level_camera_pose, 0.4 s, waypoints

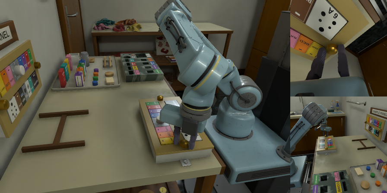R 118 335 369, 0 100 0, 90 0 -44, 28. Camera 388, 1 48 87, 100 -2 0
R529584342500600500590500456028

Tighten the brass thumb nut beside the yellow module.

R530584345500600500594500535028
